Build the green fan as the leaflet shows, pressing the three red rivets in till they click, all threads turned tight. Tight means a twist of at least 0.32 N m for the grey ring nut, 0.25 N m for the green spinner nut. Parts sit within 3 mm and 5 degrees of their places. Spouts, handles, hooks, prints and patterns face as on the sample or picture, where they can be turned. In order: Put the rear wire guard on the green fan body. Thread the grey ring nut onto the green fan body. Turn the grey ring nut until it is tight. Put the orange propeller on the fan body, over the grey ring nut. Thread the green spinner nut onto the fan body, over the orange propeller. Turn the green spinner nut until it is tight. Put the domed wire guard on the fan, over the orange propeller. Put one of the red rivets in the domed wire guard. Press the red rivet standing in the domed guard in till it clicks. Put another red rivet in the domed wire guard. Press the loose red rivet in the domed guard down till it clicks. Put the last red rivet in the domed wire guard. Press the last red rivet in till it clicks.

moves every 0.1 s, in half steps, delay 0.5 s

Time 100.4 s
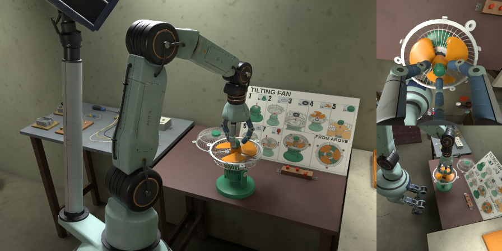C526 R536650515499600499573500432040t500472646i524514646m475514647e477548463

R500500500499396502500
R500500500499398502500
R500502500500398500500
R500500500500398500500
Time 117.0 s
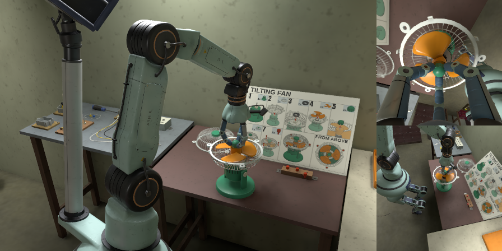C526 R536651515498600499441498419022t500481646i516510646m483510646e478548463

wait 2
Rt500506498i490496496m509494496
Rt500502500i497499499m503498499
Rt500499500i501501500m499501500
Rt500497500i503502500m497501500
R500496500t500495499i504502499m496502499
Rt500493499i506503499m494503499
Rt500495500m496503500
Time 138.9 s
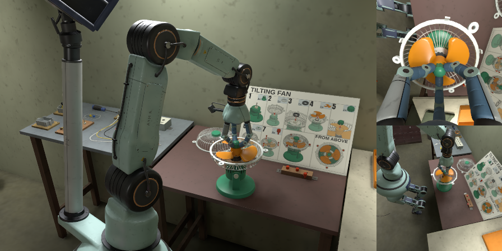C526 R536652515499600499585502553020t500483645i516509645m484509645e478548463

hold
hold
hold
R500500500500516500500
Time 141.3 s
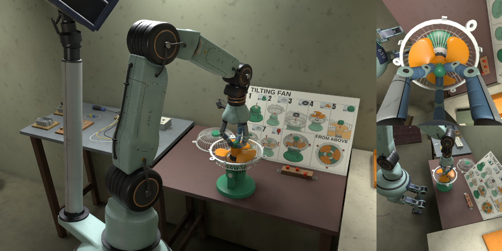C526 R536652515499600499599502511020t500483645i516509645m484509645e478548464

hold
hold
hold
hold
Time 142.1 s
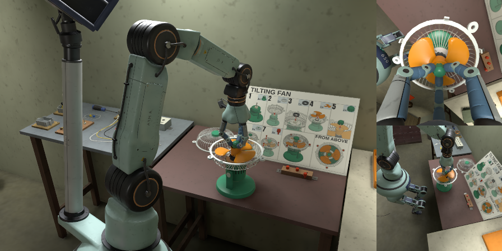C526 R536652515499600499600501502020t500483645i515510645m484509645e478548464

R500502500500518500500
R500502500500518500500t501527483i463484471m534477469
R500502500502516501500
hold
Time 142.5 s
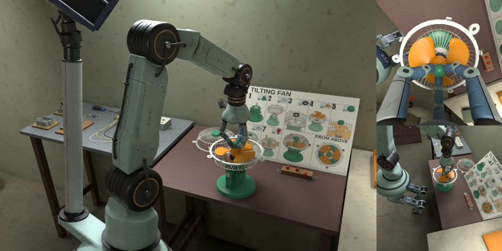C526 R536652515499600499600501501020t500483645i515510645m483508645e478548464

R500502500500504500500
hold
hold
hold
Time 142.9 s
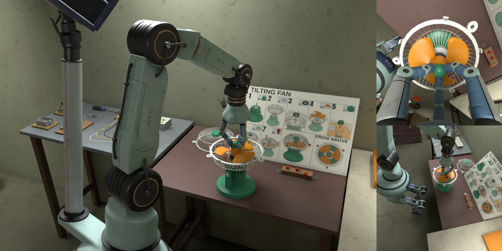C526 R536652515499600499600501491020t500483645i515509645m484509645e478548464

R500502500500516500500
R500504500500530500500
R500504500500522500500
hold
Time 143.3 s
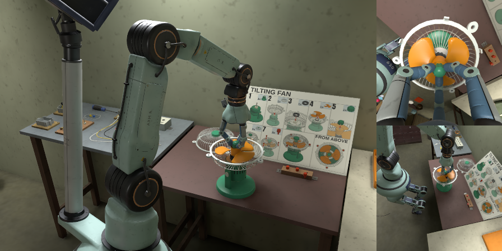C526 R536652515498600499599501487020t500483645i515509645m484509645e478548464

hold
hold
hold
R500504500500516500500
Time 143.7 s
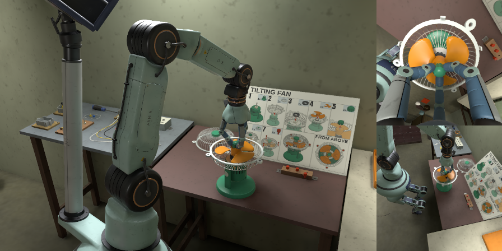C526 R536652515498600499597501475020t500483645i516508645m485510645e478548464

R500504500500530500500
R500504500500522500500
R499504502500510500500
Rt501527483i460487470m531474470
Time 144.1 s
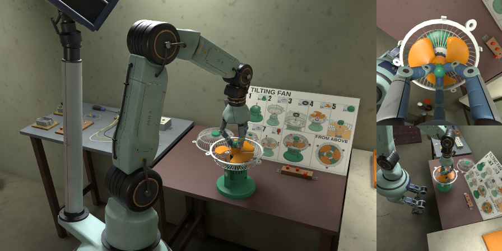C526 R536652515499600499596501474020t500483645i516509645m485510645e478548464

hold
R500504500500504500500
R500506500500516500500
R500506500500528500500
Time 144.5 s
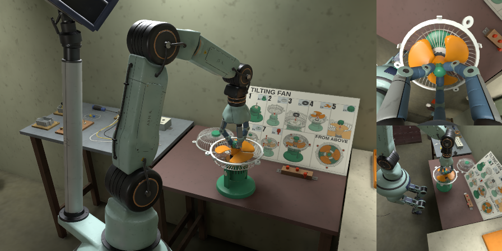C526 R536652515499600499592501461020t500483645i517508645m486510645e478548464

R500506500500522500500t501527483i460488470m530473470
hold
hold
hold
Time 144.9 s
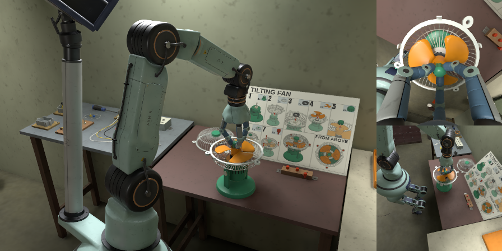C526 R536652515499600499592501460020t500483645i517508645m486510645e478548463

hold
hold
Rt501527483i459489470m530472470
Rt501527483
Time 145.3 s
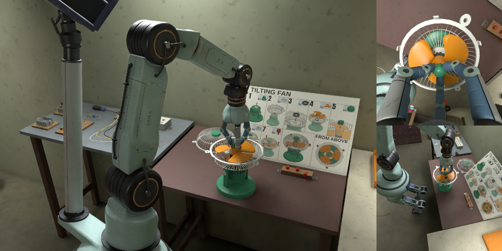C526 R536652515499600499586501449020t500483645i517507645m486511645e478548463

Rt501527484
Rt501527484
R500506500499508502500t501527483
R500506500499524502500t501527483
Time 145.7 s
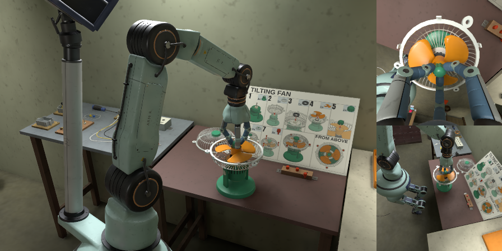C526 R536652515499600499586501449020t500483645i517508645m485510645e478548463

R500506500500532500500t501527483
R500506500500522500500t501527483
Rt501527484
Rt501527484
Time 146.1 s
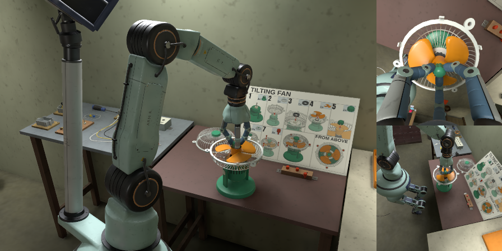C526 R536652515499600499586501448020t500483645i516509645m484509645e478548463

Rt501527483
Rt501527483
Rt501527483i461487470
R500504500t501516492i475491486m521485486
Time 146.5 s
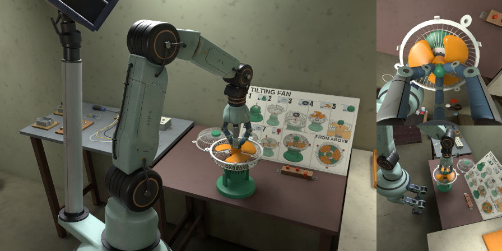C526 R536652515498600499577501436020t500483645i516509645m485509645e478548464

R500500500t500502499i497499499m503498499
R498498499t500498500i502501500m499501500
Rt500496500i503502500m497501500
Rt500493500i505504500m495503500
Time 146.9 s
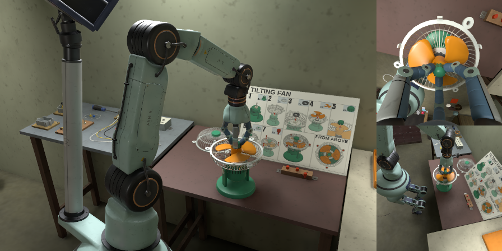C526 R536652515498600499577501436020t500483645i515510645m484509645e478548464

Rt500492501i506504501m493503501
Rt500494501
Rt500497501m497502501
hold
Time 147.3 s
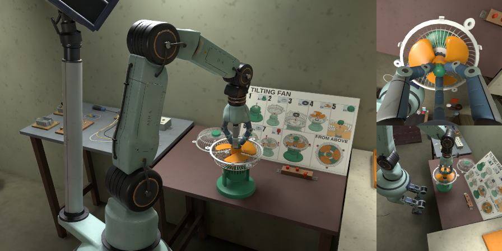C526 R536652515498600499576501435025t500480645i518510646m483511646e478548463

R500486504501500498500t500493501i507503500m494504500
R497454510504500495500
R493436528512498488500t500494500
R485442557521494479500
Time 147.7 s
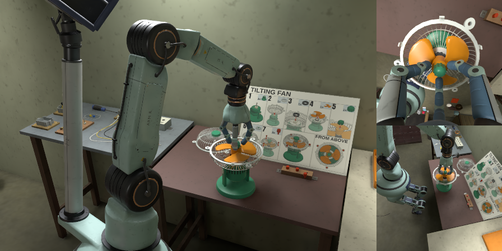C526 R536652515498600499576501435039t500473646i523514646m476513646e478548463

R482464582528488474500i501501500
R483492594531480473500m499500500
R486518602531476473500
R486538607527474476500
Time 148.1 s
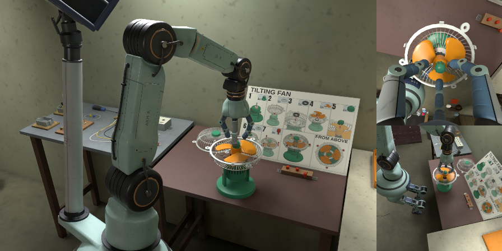C526 R535645517501600502576500435051t500467647i529516647m471517646e476547462

R486552611523472480500
R488560612511472487500
R489562610497474496500
R490566611482472505500
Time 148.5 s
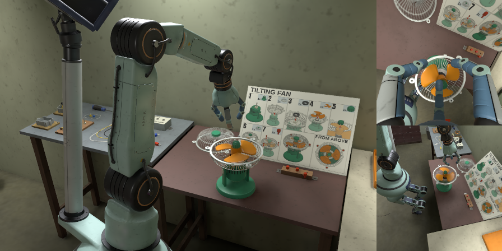C526 R533639533517596521582498442054t500465646i531517647m470517646e470545456

R491564609472472511500
R492560603466474515500
R493556597463478516500
R493552592464482514500
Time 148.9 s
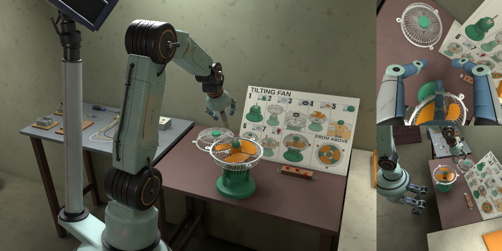C526 R529651560523589538592493461054t500465646i531518647m470517646e476548467

R495546580472488513500
R494538566480494510500
R497524547488498505500
R498510523
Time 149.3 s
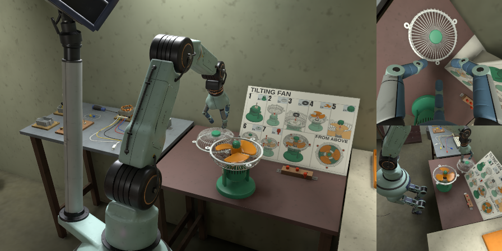C526 R526664583509598520598495482054t500465646i531518647m470517646e487563493

hold
hold
R502500501
hold
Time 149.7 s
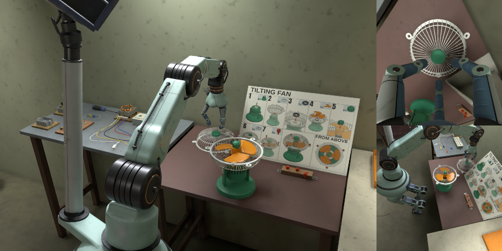C526 R524674597500600501599500490054t500465646i531518647m470517646e493591517

hold
R495518496500498500500
R493536492
R495544496500498500500
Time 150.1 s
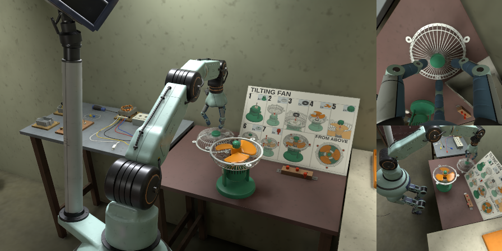C526 R524675600499600499600501490054t500465646i531518647m470517646e493597520

R498542499
R500536500
R500522500
R500510500
